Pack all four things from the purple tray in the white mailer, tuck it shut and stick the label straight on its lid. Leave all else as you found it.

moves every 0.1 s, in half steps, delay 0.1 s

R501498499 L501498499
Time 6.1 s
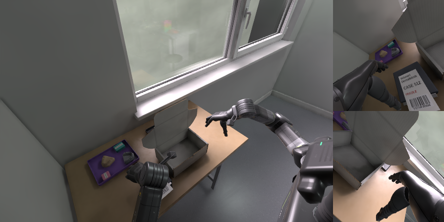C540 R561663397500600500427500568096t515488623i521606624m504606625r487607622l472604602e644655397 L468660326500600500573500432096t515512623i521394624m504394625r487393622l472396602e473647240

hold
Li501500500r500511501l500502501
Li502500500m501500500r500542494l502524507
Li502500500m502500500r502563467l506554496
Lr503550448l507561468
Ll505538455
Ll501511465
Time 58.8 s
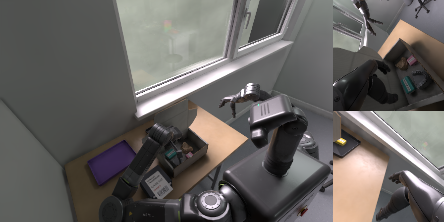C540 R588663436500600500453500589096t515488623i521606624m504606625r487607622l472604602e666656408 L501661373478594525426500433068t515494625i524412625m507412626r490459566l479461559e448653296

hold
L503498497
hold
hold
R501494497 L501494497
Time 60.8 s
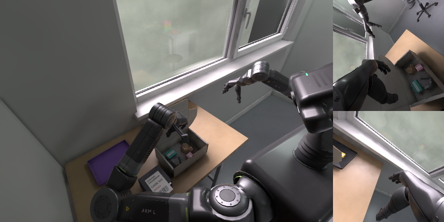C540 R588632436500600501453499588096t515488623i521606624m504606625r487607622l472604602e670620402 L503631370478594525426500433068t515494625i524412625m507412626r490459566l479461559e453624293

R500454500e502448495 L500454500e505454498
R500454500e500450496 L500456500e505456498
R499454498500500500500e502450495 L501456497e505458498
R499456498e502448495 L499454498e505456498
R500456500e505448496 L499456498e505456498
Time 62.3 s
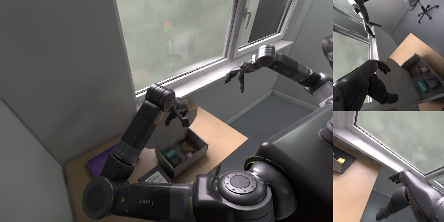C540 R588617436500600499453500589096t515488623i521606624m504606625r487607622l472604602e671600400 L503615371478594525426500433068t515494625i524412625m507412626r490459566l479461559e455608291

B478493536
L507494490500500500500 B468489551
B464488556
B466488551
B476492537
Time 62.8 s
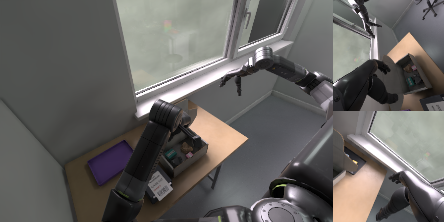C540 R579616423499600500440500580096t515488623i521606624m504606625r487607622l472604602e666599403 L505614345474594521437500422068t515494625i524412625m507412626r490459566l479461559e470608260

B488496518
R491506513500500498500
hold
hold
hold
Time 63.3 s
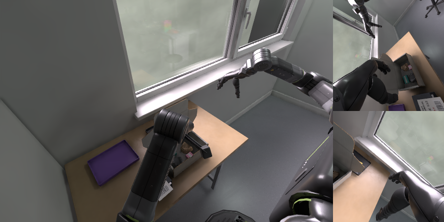C540 R576617423500600499437501578096t515488623i521606624m504606625r487607622l472604602e664600403 L505615342474595519440500420068t515494625i524412625m507412626r490459566l479461559e474608255

hold
hold
hold
hold
hold
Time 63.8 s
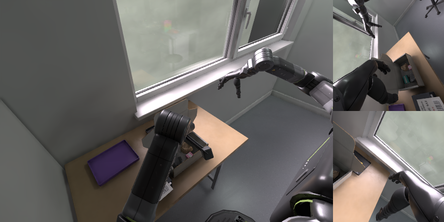C540 R577617422500600500437500578096t515488623i521606624m504606625r487607622l472604602e665599403 L505615341474595520440500420068t515494625i524412625m507412626r490459566l479461559e474608254

hold
E498501
E482511
E452526
E419544
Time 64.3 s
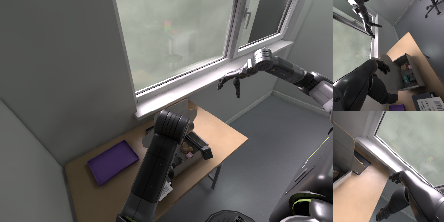C540 R577617422500600500437500578096t515488623i521606624m504606625r487607622l472604602e665599403 L505615341474595520440500420068t515494625i524412625m507412626r490459566l479461559e474608254

E397556
E396556
E416545
hold
hold
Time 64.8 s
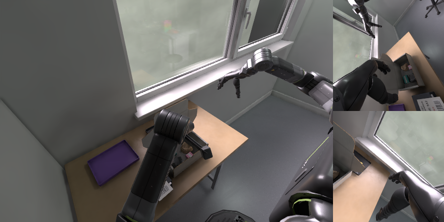C540 R577617422500600500437500578096t515488623i521606624m504606625r487607622l472604602e665599403 L505615341474595520440500420068t515494625i524412625m507412626r490459566l479461559e474608254

hold
hold
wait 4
Ri501500500r500495501
Rm501500500r500472499l501485506
Ri502500500m502500500r501440477l505454502
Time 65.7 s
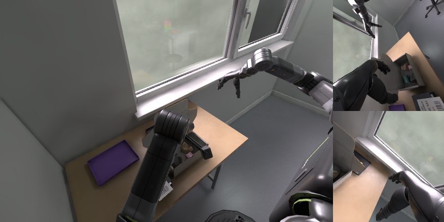C540 R577617422500600500437500578096t515488623i521606624m504606625r487606622l472604602e665599403 L505615341474595520440500420068t515494625i524412625m507412626r490459566l479461559e474608254

Rr502442452l507437477
Rr505468448l506454454
Rr502494469l504483460
Rr500500489l501499482
Rl500501494
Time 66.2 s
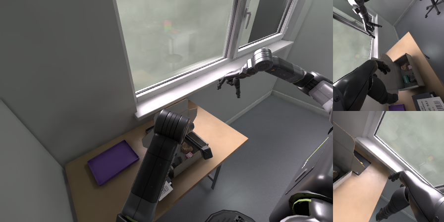C540 R577617422500600500437500578096t515488623i523606624m506606625r490541568l478538565e665599403 L505615341474595520440500420068t515494625i524412625m507412626r490459566l479461559e474608254

Rr500500498l500501497
R499498496499500501500r500500499l500501497
R491496492494502506500
R483496483490502510500l501500499e496496501
R474492477486504514500e494494503
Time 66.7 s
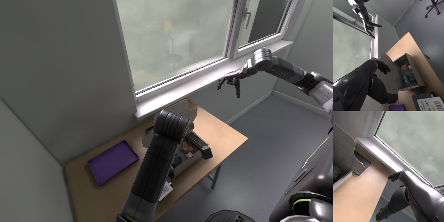C540 R575616421498600498438501578096t515488623i523606624m506606625r490540566l478539560e664600403 L505615341474595520440500420068t515494625i524412625m507412626r490459566l479461559e474608254

R467490470480506517500e490492504
R460486463475508523500e487492504
R452484455468510527500e487490504
R448478448460512528500e490486504
R443472441453514530500e486484506
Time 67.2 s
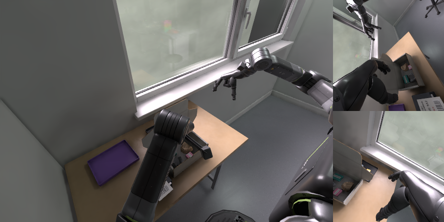C540 R567614414483597482441505581096t515488623i523606624m506606625r490540566l479539560e662598404 L505615341474595520440500420068t515494625i524412625m507412626r490459566l479461559e474608255

R442464436448518530500e486484506
R440458432439520530500e486484506
R439448428431522530500e483480506
R439442428425524527500e483480506
R442432428417528524500e480478506
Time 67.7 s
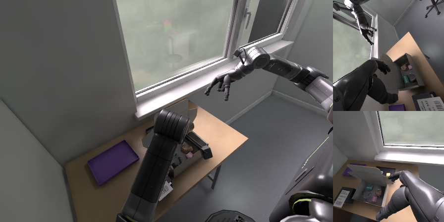C540 R552605398457573447450529581096t515488623i523606624m506606625r490540566l479539560e658594406 L505615341474595520440500420068t515494625i524412625m507412626r490459566l479461559e474608254

R445422431410530520500e480474506
R448416436404530514500e480474506
R450410445397532510500e479472504
R453408453394532504500e477466503
R456408462387532500500e482464501 Le501492496
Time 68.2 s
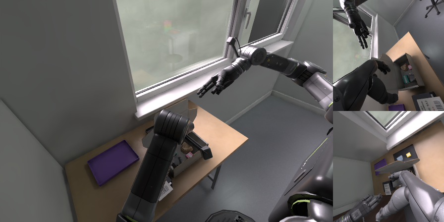C540 R537585382433515427459575553096t515488623i523606624m506606625r490540566l479539560e653588407 L505615341474595520440500420068t515494625i524412625m507412626r490459566l479461559e474609255

R458408475383530493500e480462500
R460414486380528488500e480466500
R462416496378528483500e479462499
R463422503377526482500e480460497
R466432511374524479500e482460496
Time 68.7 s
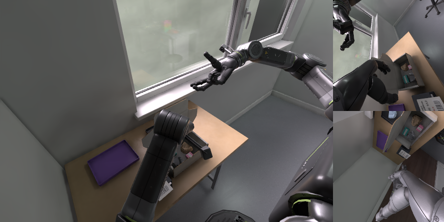C540 R526562378416462461469592476096t515488623i523606624m506606625r490540566l479539560e648579407 L505615341474595520440500420068t515494625i524412625m507412626r490459566l479461559e474608254

R468440518375522478500
R470448524374522476500
R472456526377520476500
R473462530380518479500
R476468533384518480500
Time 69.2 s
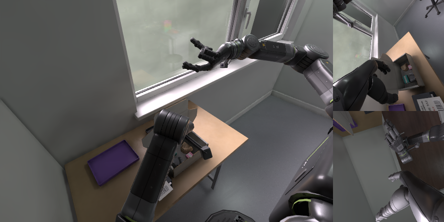C540 R517549385407469519470534411096t515488623i523606624m506606625r490540566l479539560e644569406 L505615341474595520440500420068t515494625i524412625m507412626r490459566l479461559e474608254

R480474534387518483500
R485478533392518486500
R487482533395518489500
R489484531402518493500
R492486531408518496500e493468487
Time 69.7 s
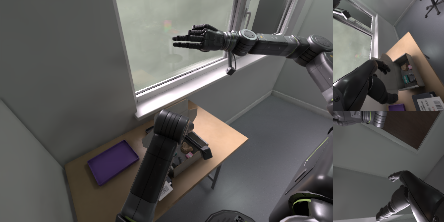C540 R512545394410513542457455422096t515488623i523606624m506606625r490540566l479539560e641560403 L505615341474595520440500420068t515494625i524412625m507412626r490459566l479461559e474608254

R494490531417518496500
R497490528425516499500
R500492525429516500500e496476490
R501494524438516503500e496478490
R503494523448516502500
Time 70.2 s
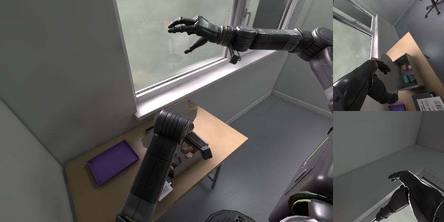C540 R510544402417544533448417479096t515488623i523606624m506606625r490540566l479539560e640552400 L505615341474595520440500420068t515494625i524412625m507412626r490459566l479461559e474608254

R503496517456514502500
R503496514463512503500
R504496510473508504500e499492496
R503498508482506501500
R504496504490504501500
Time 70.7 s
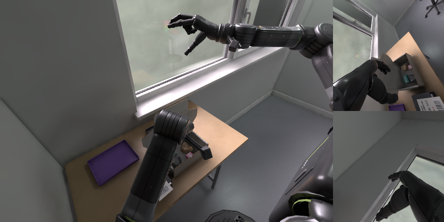C540 R510544405419552526449415510096t515488623i523606624m506606625r490540566l479539560e639550399 L505615341474595520440500420068t515494625i524412625m507412626r490459566l479461559e474608254

hold
hold
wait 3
R506496497
hold
hold
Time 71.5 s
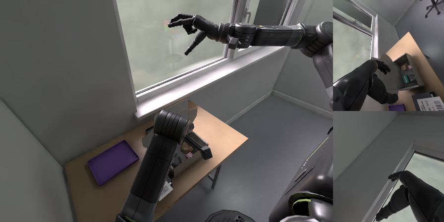C540 R510544406419553525449415514096t515488623i523606624m506606625r490540566l479539560e639549398 L505615341474595520440500420068t515494625i524412625m507412626r490459566l479461559e474608254

hold
R506502500497500500500i500498501 L503498503500498500500t500501500i500501500m500501500
R516522507489502497500t500502501i500497501m500499500 L503496517504490496500t500499500
R530546515479506496500t500509502i500493502m500495500r500500499l500500499 L504492538508478491500t500493500i500504500m500504499r500500499l500500499
R540564520472508497500t500504501i500497500r499500500l500499500 L506490562516466487500t500496500m500504500r500501500l500500501
R541570521469508497500t500505501i501496500m500495500r500500501 L509488579518456484500t500496500i500505500m500505500
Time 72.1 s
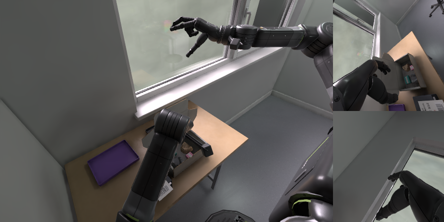C540 R513548407420555523448417521096t515491624i523602626m506605625r490540566l479539560e642550399 L505615344475595520445504416065t515493625i524414625m507413625r490459566l479461559e474609257

R541576521467508496500i500499500m500499500r500500501e533536513 L510486589520450483500t500500499i500501500m500501500r500500501
R538576518469508494500t500511501i500496501m500495500r500500498l500501498e533532510 L509486590521448482500t500495500i500503500m500502500r500500499l500500499
R537578517469510494500t500501500i500498500m500498500r500500499l500501500e530534510 L506486590521448482500t500499500m500502500r500499500l501500500
R534578514470510496500t500502499i500497499m500495500e527536510 L507486589521448482500t500495500i500505500m500505500
R531580514467508496500t500500499i500498499m500495500r500500501e525536508 L506486590521448482500t500496500i500505500m500505500r500500501
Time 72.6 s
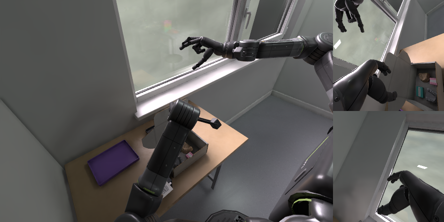C540 R522566412423562513449427545082t515501625i523596626m506598625r490540565l478539559e650560402 L507612365480595526483523404054t515487624i524419625m507418625r490460566l479461559e477613273

R531582514467508496500i500496500e525540508 L507486592523448483500t500496500i500505500m500505500
R530582515467508496500t500504500i500495500m501495500e524538507 L507488589523450483500t500496500i500505500m500505500
R530584513470508496500t500505500i500495500m501495500e523538506 L507486583521452484500t500496500i500505500m500505500
R528586514469508494500t500505500i500496500m500495500e521536504 L506490568517458486500t500496500i500504500m500504500
R527584513469508494500t500504500i500495500m500495500e518538504 L503490551513468490500t500496500
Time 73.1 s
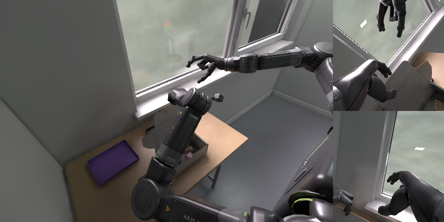C540 R529586415425567502451443566073t515503624i523590625m507591625r490540566l478539560e656569404 L508610387482593534526537411041t515482624i524427625m507426625r490460566l479461560e486616293

R525584511469510494500t500504500i500495500m500495500e517534503 L503494528508482494500t500496500i500502500m500502500r500500499l500500499
R525586511470510496500t500504500i500495500m500495500e516532501 Lt500499500i500501500m500501500
R524588513469510494500t500504500i500495500m500495500 Lt500499500i500499500
R524586513467508496500t500504500i500495500m500495500 Li500499500
R523588514467508496500t500504500i500495500m500495500 Lr500500501l500500501
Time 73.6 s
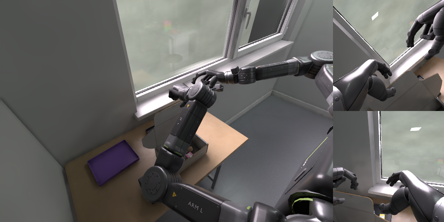C540 R536609419428568488455466583057t515510624i523582625m506582625r490540566l478539560e660579405 L509609395482591536541541418034t515478624i524429625m507429625r490460566l479461559e490616301

R524588516470508496500t500507500i500495500m500495500
R524586515470510496500t500504500i500495500m500495500
R524586515469510494500t500504500i500495500m500495500e506522500
R523582514470508496500t500504500i500495500m500495500e503516500
R518570513475506497500t500504500
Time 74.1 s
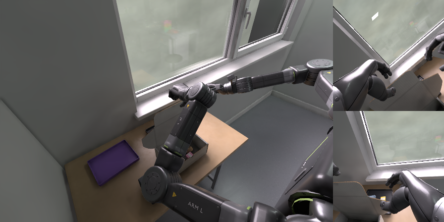C540 R541629422429566477460488591044t515516624i523575625m506575625r490540566l478539560e662586405 L509609395482591536541541418034t515478624i524428625m507429625r490460566l479461560e490616301

R514548506483504497500t500504500m500498500
Rt500502500i500499500m500499500
Rt500510498i500495499m500495498r500500499l500500498
Rt500501500i500499500m500499500r500500501l501500500
Rt499500500i500501500m500501500
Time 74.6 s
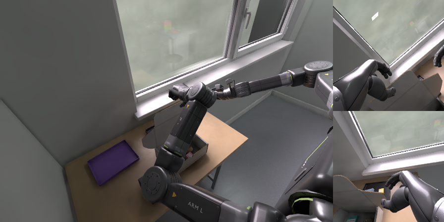C540 R544639424429564471463500593030t515524624i523569625m506569624r490540565l478539559e663587405 L509609395482591536541541418034t515478624i524428625m507429625r490460566l479461560e490616300

Rt500497501r500500501
hold
R496496496 L499498496
hold
hold
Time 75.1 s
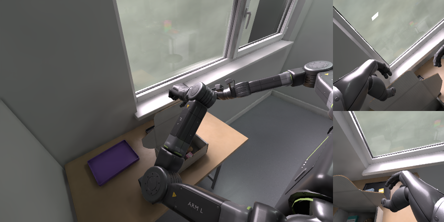C540 R544638424429564471463500593034t515522625i523571625m506571625r490540567l479539560e662587405 L509609395482591536541541418034t515478624i524428625m507429625r490460566l479461560e490616300

R499498499
hold
hold
L496518504t500497500i500501500m500501500r500500499l500500499
L493538513t500492498i499504499m500504499r500500498l500500498
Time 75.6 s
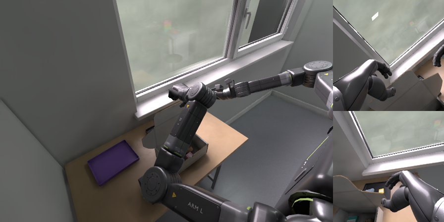C540 R544639424429564471463500593034t515522625i523571625m506571625r490540567l479539560e662587405 L509609394482591536541541418034t515477624i524428625m507429625r490460566l479461560e490616300

L490548516t500496500i500504500m500504500r499500500l500500499
L492538514t500493498i500504499m500504499r500500499
L493532510t500502501i500500501m500501501r500500501l500500501
L494524508t500501500m499500500
L496516504t501491498i499505499m500505498r500500499l500500499
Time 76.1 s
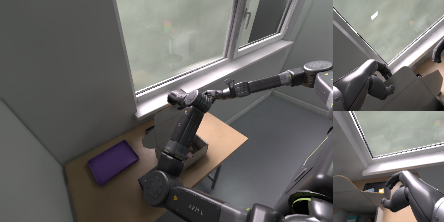C540 R543639424429564471463500593034t515522625i523571625m506571625r490540567l479539560e662587405 L507618398482591536541541418024t515471624i523432625m506433625r490460566l479461559e492621299

Lt500500501i500503500m500502500r500500501l501500500
Lt500497500i500504499m500502500r499500500
Lt500490497i500507499m500505499r500499498l500499498
Lt499498500i501503500m500503500r500499500l500500501
Lt499500501i501502501m500503501r500500501l500500501
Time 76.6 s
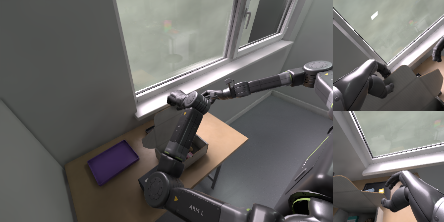C540 R544638424429564471463500593034t515522625i523571625m506571625r490540567l479539560e662587405 L507620399482591536541541418009t516463622i523440624m506439624r490460565l479460558e492622299

Lt499503502i500502501m500502501
Lt500499501i500504500m500504501
Lt500497500i500505500m500504500
Lt500496500i500505500m500505500
Lt500496500i500505500m500505500
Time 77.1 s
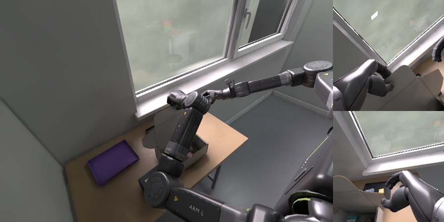C540 R544638424429564471463500593034t515522625i523571625m506571625r490540567l479539560e662587405 L507620399482591536541541418005t515463624i524444626m506444625r490460566l479461560e492622299

Lt500500501i500501500m500505500
Lt501494498i499505498m500502498
Lt502482493i497510496m499506496r500500497l500500498
Lt503472487i496515494m499510493l501500497
Lt503472486i496516493m499512493r500500497
Lt503472487i497516493r500500497l501499497
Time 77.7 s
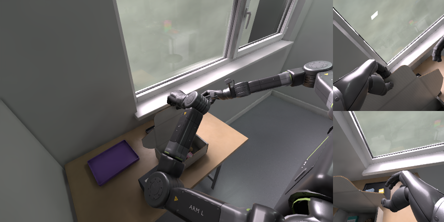C540 R544639424429564471463500593034t515522625i523571625m506571625r490540567l479539560e662587405 L507620399482591536541541418000t515460624i523446626m506448624r490460564l479461557e492622299

Li497516493r500500497
Lr500500497l500500498
Lr500500497l500500498
hold
Lr500499497l500499498
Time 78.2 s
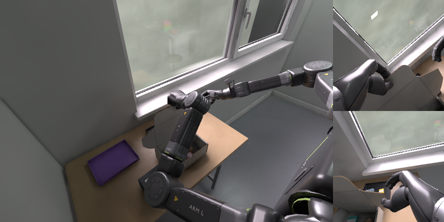C540 R543638424429564471463500593034t515522625i523571625m506571625r490540567l479539560e662587405 L507620399482591536541541418000t515460624i521446625m508448624r490459558l478459553e492622299

hold
L500494497
Lr500499499l500499499
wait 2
L501498493506500503500r499499499l500500499
L504500490511500506500
